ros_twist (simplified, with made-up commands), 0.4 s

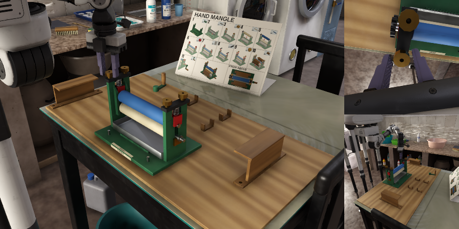R 519 109 218, 0 0 -100, 38 -92 0, 35. Base. Camera 5 -724 609, 59 64 -49, 73 -68 0

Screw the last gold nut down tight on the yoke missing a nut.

twist: {linear: {x: 0.000, y: 0.000, z: 0.000}, angular: {x: -0.01, y: 0.00, z: 2.23}}
gripper: {position: 0.035}
cmd_vel: {linear: {x: 0.000, y: 0.000}, angular: {z: 0.000}}
